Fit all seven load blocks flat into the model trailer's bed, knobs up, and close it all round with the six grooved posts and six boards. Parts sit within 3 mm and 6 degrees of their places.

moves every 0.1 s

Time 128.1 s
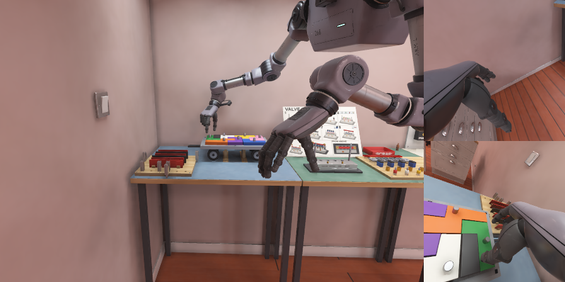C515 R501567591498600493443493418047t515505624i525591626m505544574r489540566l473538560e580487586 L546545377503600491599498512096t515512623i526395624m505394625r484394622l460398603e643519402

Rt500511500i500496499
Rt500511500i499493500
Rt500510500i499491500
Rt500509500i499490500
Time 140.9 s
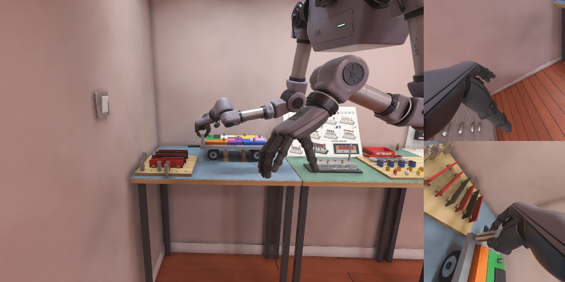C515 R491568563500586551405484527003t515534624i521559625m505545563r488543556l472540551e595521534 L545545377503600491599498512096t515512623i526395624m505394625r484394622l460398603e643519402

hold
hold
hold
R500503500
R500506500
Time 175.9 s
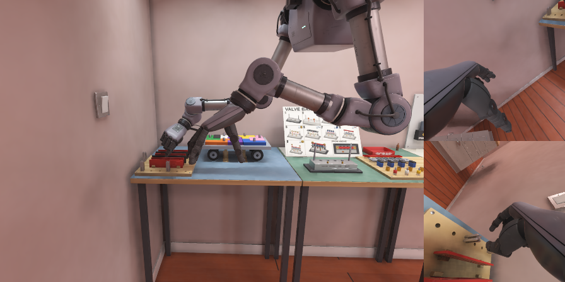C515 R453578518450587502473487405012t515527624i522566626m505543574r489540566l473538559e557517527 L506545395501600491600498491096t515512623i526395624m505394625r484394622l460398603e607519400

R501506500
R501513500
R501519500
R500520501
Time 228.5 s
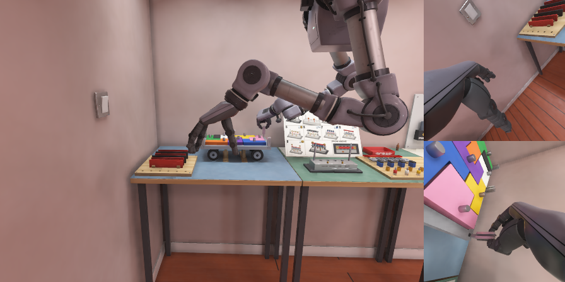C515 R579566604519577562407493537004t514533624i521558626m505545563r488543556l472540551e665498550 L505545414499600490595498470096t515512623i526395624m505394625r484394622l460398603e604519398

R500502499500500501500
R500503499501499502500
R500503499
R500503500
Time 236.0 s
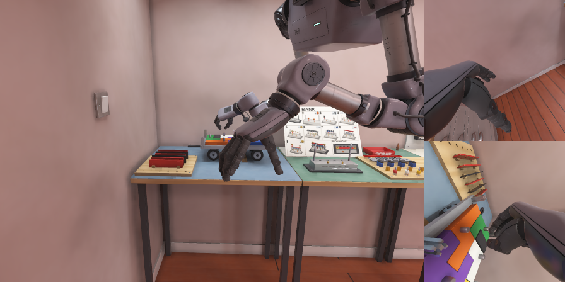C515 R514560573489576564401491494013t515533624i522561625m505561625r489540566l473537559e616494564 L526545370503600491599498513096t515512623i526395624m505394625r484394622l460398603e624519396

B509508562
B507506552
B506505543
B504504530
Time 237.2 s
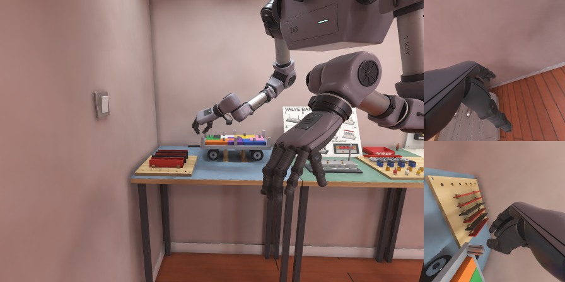C515 R490561551480578560403491479013t515533624i522561625m505561625r489540566l473537559e591496561 L542545354505600492595498532096t515512623i526395624m505394625r484394622l460398603e632519399

R487506506495514499500
R485507506494517499500
R483507508493520499500
R482508508492521499500
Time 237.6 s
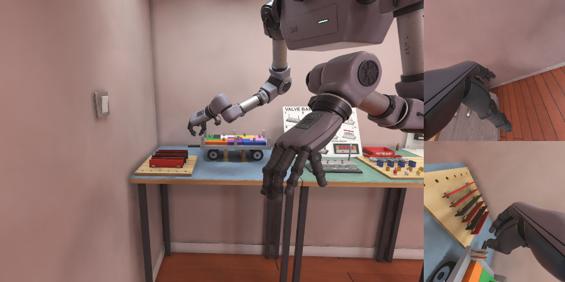C515 R484564554496583555400492505013t515533624i522561625m505561625r489540566l473537559e583503555 L542545354505600492595498532096t515512623i526395624m505394625r484394622l460398603e632519399

R482509509492522500500
R482509509492522501500
R482509509492522501500
R482508510492522502500
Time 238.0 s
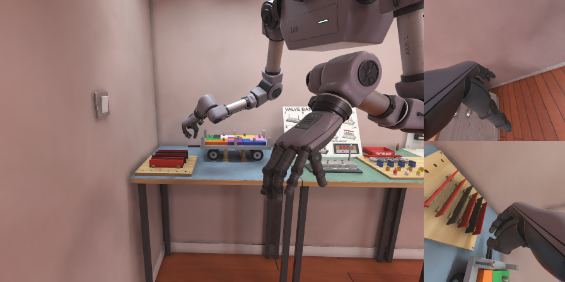C515 R477569558512590543407494537013t515533624i522561625m505561625r489540566l473537559e571509550 L542545354505600492595498532096t515512623i526395624m505394625r484394622l460398603e632519399

R482508510493522503500
R483509510493522504500
R482510510493522504500
R482509511494522505500
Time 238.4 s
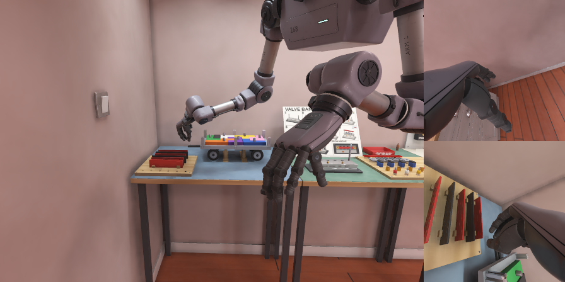C515 R469573562519594527425496566013t515533624i522561625m505561625r489540566l473537559e559512546 L542545354505600492595498532096t515512623i526395624m505394625r484394622l460398603e632519399

R483509510494522506500
R484509510494522506500
R484509510495522506500
R483509510496523507500
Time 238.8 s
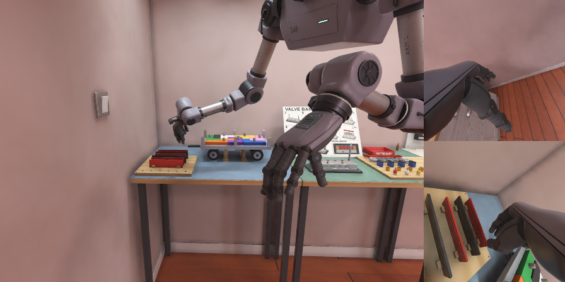C515 R462577566517598512451497587013t515533624i522561625m505561625r489540566l473537559e547512541 L542545354505600492595498532096t515512623i526395624m505394625r484394622l460398603e632519399

R483510510496523508500
R484510509496522508500
R484510509497522508500
R486509508498519507500
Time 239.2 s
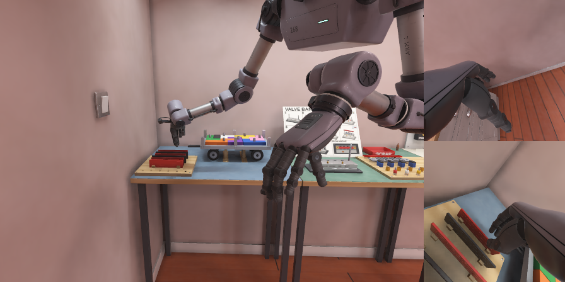C515 R455582569508600502484499599013t515533624i522561625m505561625r489540566l473537559e534511535 L542545354505600492595498532096t515512623i526395624m505394625r484394622l460398603e632519399

R489507506499516506500
R492505505500513505500
R494503503500509503500
R497502502500504502500
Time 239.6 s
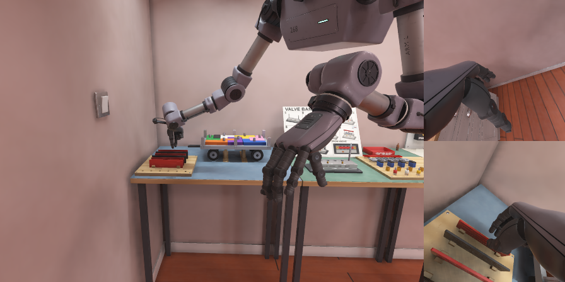C515 R451584571501600500504500600013t515533624i522561625m505561625r489540566l473537559e526508531 L542545354505600492595498532096t515512623i526395624m505394625r484394622l460398603e632519399

hold
hold
hold
hold
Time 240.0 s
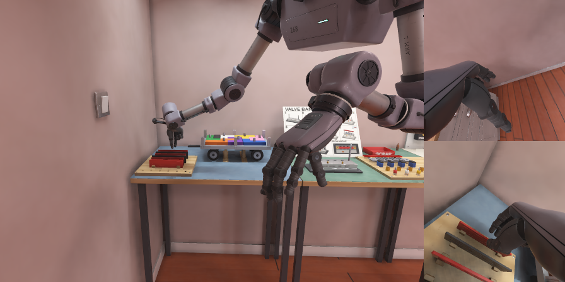C515 R450584572500600500504500600013t515533624i522561625m505561625r489540566l473537559e526508531 L542545354505600492595498532096t515512623i526395624m505394625r484394622l460398603e632519399

R500507500
R500515500500501499500
R499518500
R499515500
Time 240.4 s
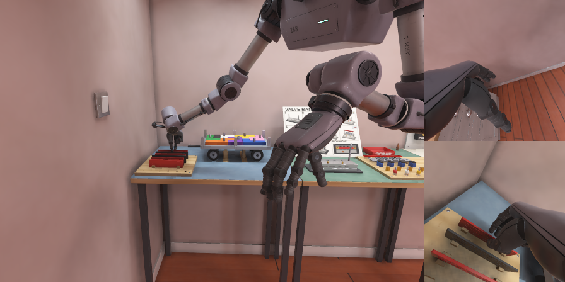C515 R450590572501600500505500600013t515533624i522561625m505561625r489540566l473537559e521507527 L542545354505600492595498532096t515512623i526395624m505394625r484394622l460398603e632519399

R500509500
hold
hold
R500500500t500502500i500499500m500499500
Rt500505500i500495500m500495500
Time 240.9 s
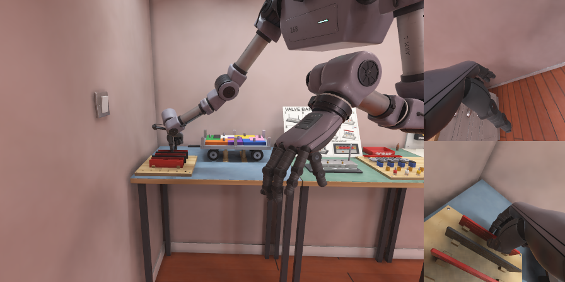C515 R450592572501600500505500600012t515534624i522561625m505560625r489540566l473537559e519506525 L542545354505600492595498532096t515512623i526395624m505394625r484394622l460398603e632519399

hold
Rt500505500i500495500m500495500
Rt500505500i500495500m500495500
Rt500505500i500495500m500495500
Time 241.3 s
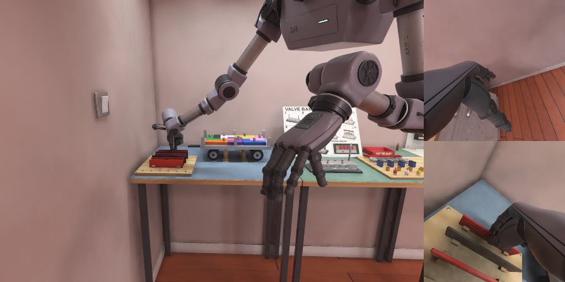C515 R450592572500600500505500600001t515538625i521555626m505555626r489540566l473537559e519506525 L542545354505600492595498532096t515512623i526395624m505394625r484394622l460398603e632519399

Rt500502499i500499499m500499499
Rt501508497i500498499m500498498r500500499l500500499
Rt502513495i500496498m500496497r500500497l500500497
Rt502513495i500494498m500494497
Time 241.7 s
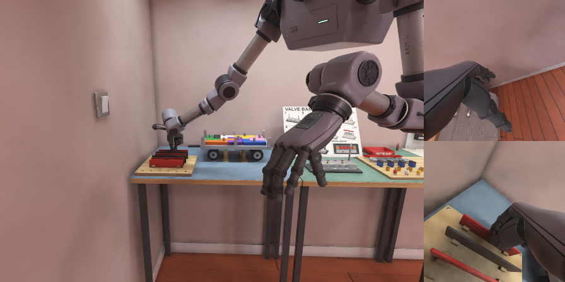C515 R450592572501600500505500600000t515540624i521555625m505555625r489540564l473537558e519506525 L542545354505600492595498532096t515512623i526395624m505394625r484394622l460398603e632519399

Ri499493498m500493497r500500497l500500497
R500499500t501512496i499493497r500500497l500500498
R500494501l500500498
R500489501r500500497l500500498
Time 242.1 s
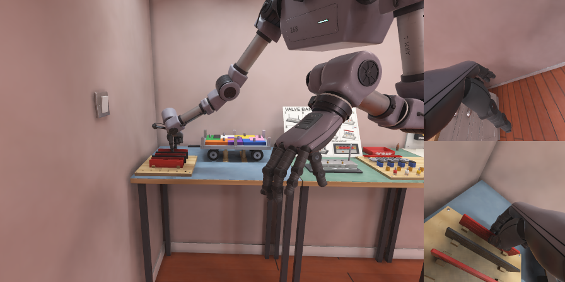C515 R450590572500600500505500600000t515540624i521554625m505554625r489540560l473537555e520507526 L542545354505600492595498532096t515512623i526395624m505394625r484394622l460398603e632519399

R500485500
R500481500r500501497l500501498
R500475500
R500471500
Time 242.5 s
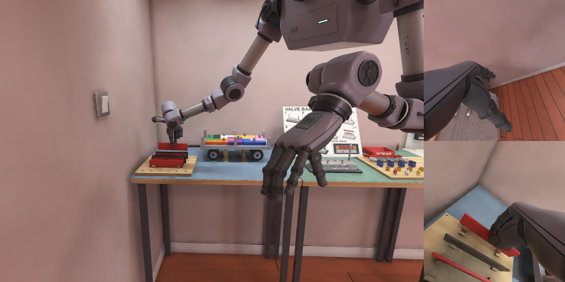C515 R450581572500600500505500600000t515540624i521554625m505554625r488541557l473538553e526508531 L542545354505600492595498532096t515512623i526395624m505394625r484394622l460398603e632519399

R500475500500500500500r500501499l500501499
R500482500
R500491500
Rr500501499l500501499
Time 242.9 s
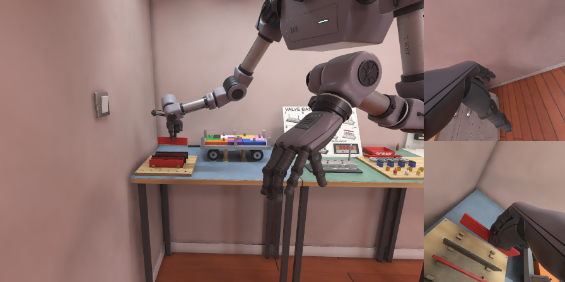C515 R450574572500600500505500600000t515540624i521554625m505554625r488542557l473539552e529508536 L542545354505600492595498532096t515512623i526395624m505394625r484394622l460398603e632519399

hold
hold
hold
R500492500
R500484500
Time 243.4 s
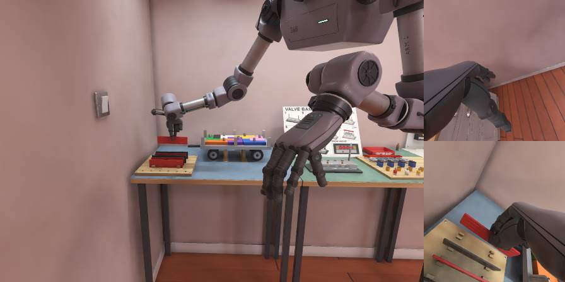C515 R450572572500600500505500600000t515540624i521554625m505554625r488543556l472540551e529508536 L542545354505600492595498532096t515512623i526395624m505394625r484394622l460398603e632519399

R502473500
R506466500
R516464499
R526469497501499499500
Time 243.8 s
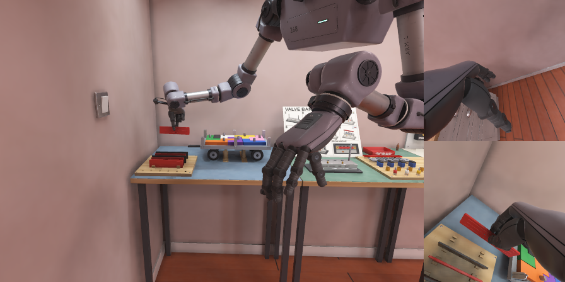C515 R455558571500600501505499600000t515540624i521554625m505554625r488543556l472540551e535506546 L542545354505600492595498532096t515512623i526395624m505394625r484394622l460398603e632519399

R539481494
R548490491501499499500
R552497492
R553499492500499499500
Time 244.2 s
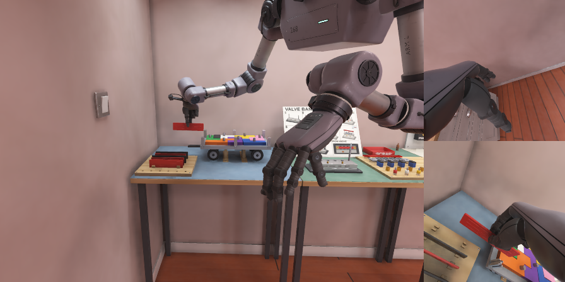C515 R475554568500600503504497600000t515540624i521554625m505554625r488543556l472540551e552500560 L542545354505600492595498532096t515512623i526395624m505394625r484394622l460398603e632519399

R554500492500499499500
R554501491501499498500
R554501491
R552502492500499499500
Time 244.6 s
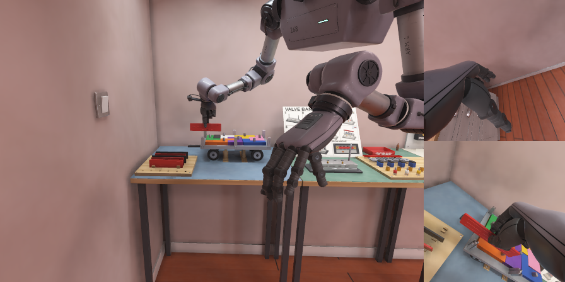C515 R498554564501600505502495600000t515540624i521554625m505554625r488543556l472540551e567490571 L542545354505600492595498532096t515512623i526395624m505394625r484394622l460398603e632519399

R547505494500499499500
R538509494500500499500
R524511495500500499500
R513512497
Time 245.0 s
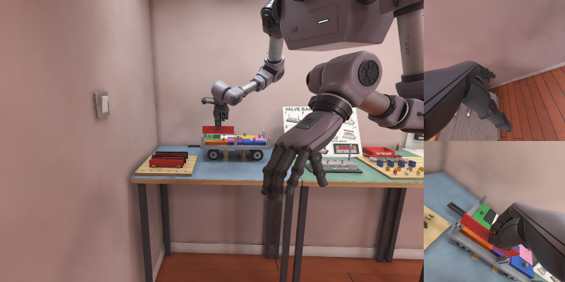C515 R512558562502600505501495600000t515540624i521554625m505554625r488543556l472540551e580488571 L542545354505600492595498532096t515512623i526395624m505394625r484394622l460398603e632519399

R505508499
hold
hold
hold
hold
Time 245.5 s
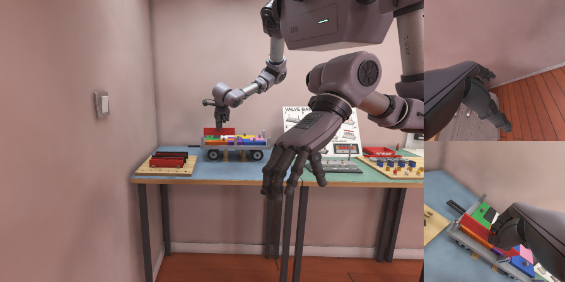C515 R512560562502600505501495600000t515540624i521554625m505554625r488543556l472540551e582490569 L542545354505600492595498532096t515512623i526395624m505394625r484394622l460398603e632519399

R500502500501500500500
R499505500
R500507499
R500506500
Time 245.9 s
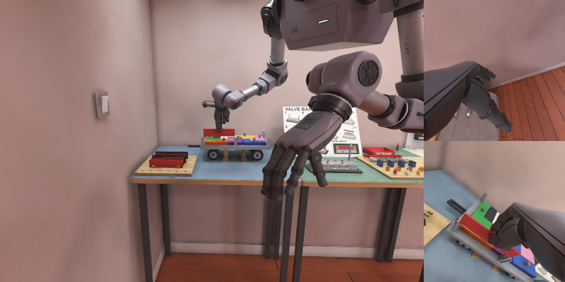C515 R512561562502600506501494600000t515540624i521554625m505554625r488543556l472540551e583493566 L542545354505600492595498532096t515512623i526395624m505394625r484394622l460398603e632519399

R500506501
R500507501
R500510500
R500512499
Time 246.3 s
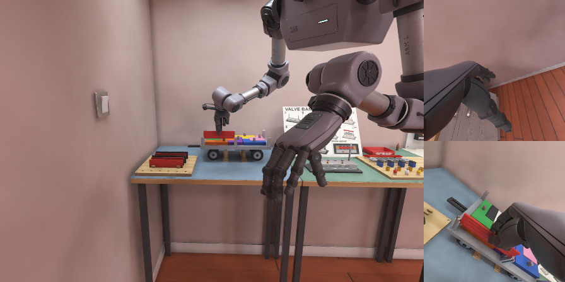C515 R512565562502600506501494600000t515540624i521554625m505554625r488543556l472540551e584496563 L542545354505600492595498532096t515512623i526395624m505394625r484394622l460398603e632519399

R500514500
R500514500
R500513500
R500511500
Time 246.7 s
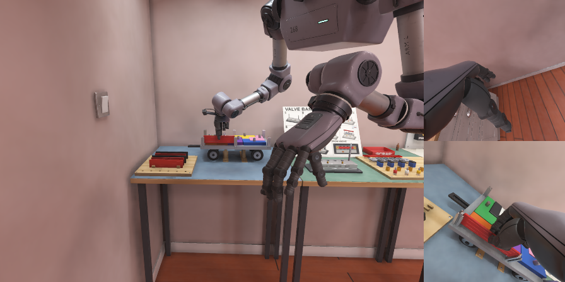C515 R512571562502600506501494600000t515540624i521554625m505554625r488543556l472540551e586500558 L542545354505600492595498532096t515512623i526395624m505394625r484394622l460398603e632519399

R500509500
R500506500
R500503500
R500501500
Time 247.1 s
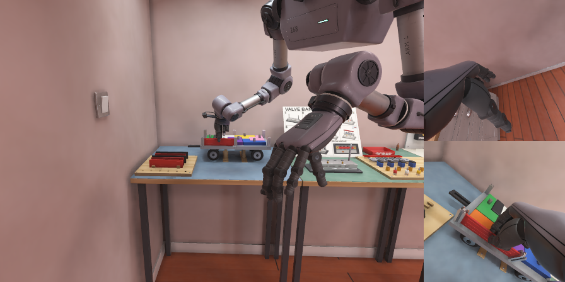C515 R512574562502600506501494600000t515540624i521554625m505554625r488543556l472540551e586502556 L542545354505600492595498532096t515512623i526395624m505394625r484394622l460398603e632519399

hold
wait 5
R501501500t501506498i500497499m500497498
Rt499500500i500499500m500499500
Rt500499500i500501500m500501500
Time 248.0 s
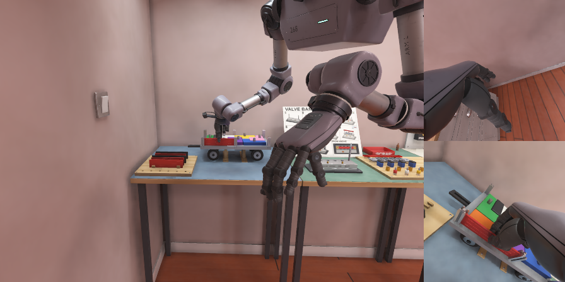C515 R512574562502600506501494600001t515539624i521555625m505554625r488543556l472540551e586502556 L542545354505600492595498532096t515512623i526395624m505394625r484394622l460398603e632519399

hold
Rt500499500i500501500m500501500
R500500500i500502500m500502500
Rt500495500i500505500m500505500
Rm500505500r500498505l500499504
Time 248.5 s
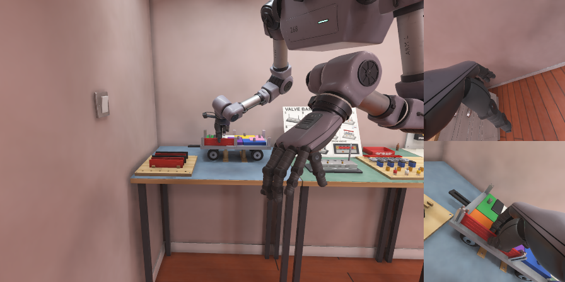C515 R512574562502600506501494600008t515535625i521559625m505558625r488543556l472540551e586502556 L542545354505600492595498532096t515512623i526395624m505394625r484394622l460398603e632519399

Rr500499505l501498505
Rr500499505l501498506
Rr500499505l500499504
Rr500499505l500500503
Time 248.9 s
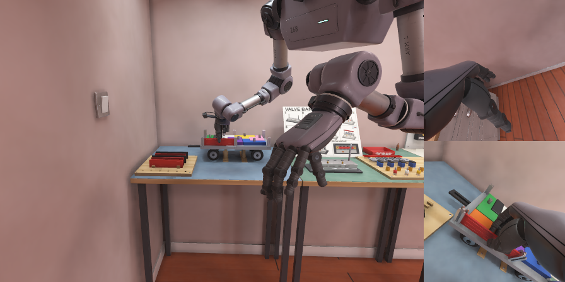C515 R512574562502600506501494600013t515533624i522561625m505561625r489540563l473538558e586502556 L542545354505600492595498532096t515512623i526395624m505394625r484394622l460398603e632519399

Rr500499504l500500502
hold
hold
R500493500
R499485500
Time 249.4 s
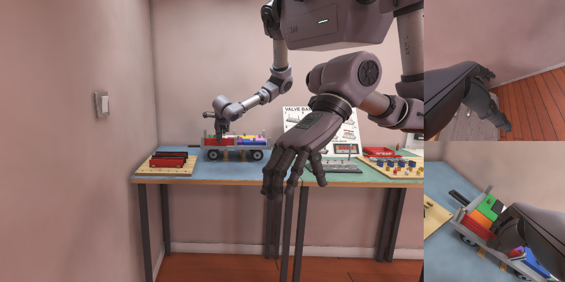C515 R512573562502600506501494600013t515533624i522561625m505561625r489540566l473538559e586501557 L542545354505600492595498532096t515512623i526395624m505394625r484394622l460398603e632519399

R498475501
R495468500
R487470501
R478478501499500500500
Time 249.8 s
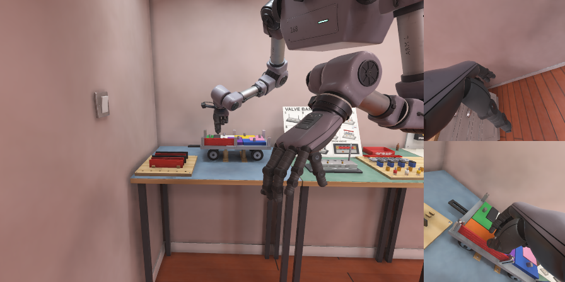C515 R510561562502600506501494600013t515533624i522561625m505561625r489540566l473538559e581494566 L542545354505600492595498532096t515512623i526395624m505394625r484394622l460398603e632519399

R466490500
R458501501499501500500
R453511500498501500500
R451515501
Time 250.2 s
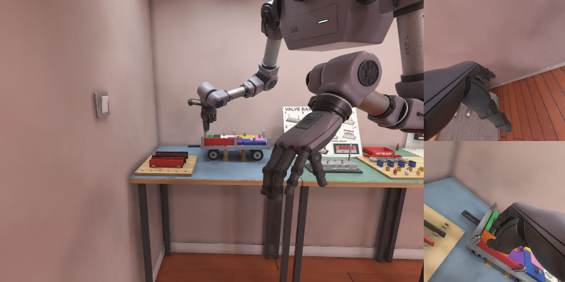C515 R493560562502600504502496600013t515533624i522561625m505561625r489540566l473538559e568500562 L542545354505600492595498532096t515512623i526395624m505394625r484394622l460398603e632519399

R451516501499501501500
R451516500
R450517501499501501500
R450518501499501501500
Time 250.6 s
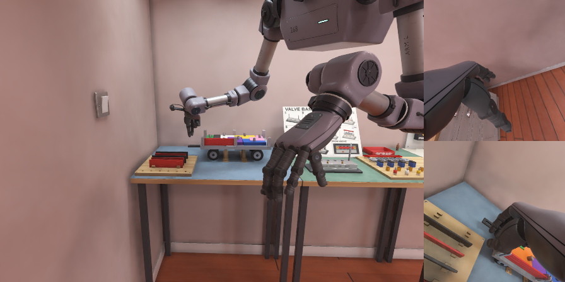C515 R472567563502600501504499600013t515533624i522561625m505561625r489540566l473538559e551510547 L542545354505600492595498532096t515512623i526395624m505394625r484394622l460398603e632519399

R453520501
R457523500500500502500
R467526500
R476528500500500501500
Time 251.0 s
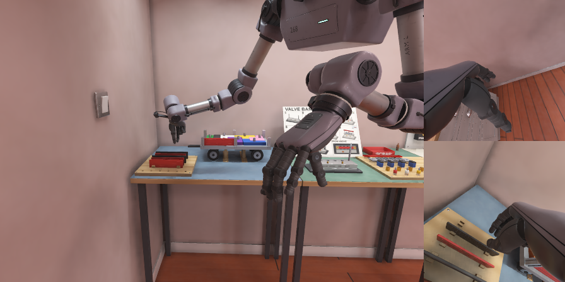C515 R454577563501600500504500600013t515533624i522561625m505561625r489540566l473538559e533511533 L542545354505600492595498532096t515512623i526395624m505394625r484394622l460398603e632519399

R488524500
R496518500
R500510500
hold
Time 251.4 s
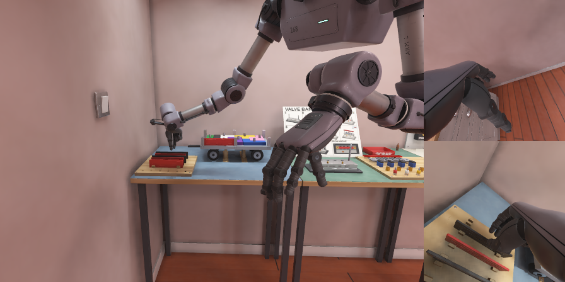C515 R450584563501600500505500600013t515533624i522561625m505561625r489540566l473538559e526510527 L542545354505600492595498532096t515512623i526395624m505394625r484394622l460398603e632519399

hold
hold
hold
R499508500
R498516500500501501500
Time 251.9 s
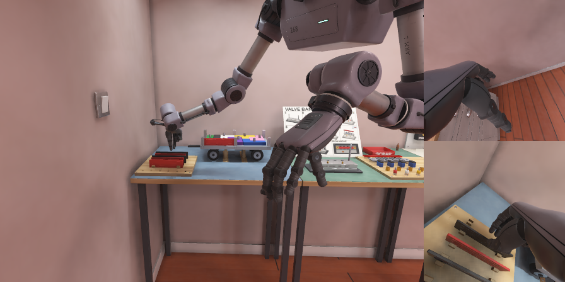C515 R450586564500600500504500600013t515533624i522561625m505561625r489540566l473538559e526510526 L542545354505600492595498532096t515512623i526395624m505394625r484394622l460398603e632519399

R499518499
R500516500500500500500
R500510500
hold
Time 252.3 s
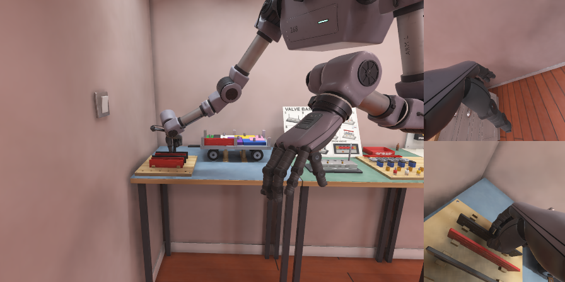C515 R450592563500600500505500600013t515533624i522561625m505561625r489540566l473538559e521509522 L542545354505600492595498532096t515512623i526395624m505394625r484394622l460398603e632519399

hold
Rt500502500i500498500m500498500
Rt500505500i500495500m500495500
Rt500505500m500495500
Rt500505500i500495500m500495500
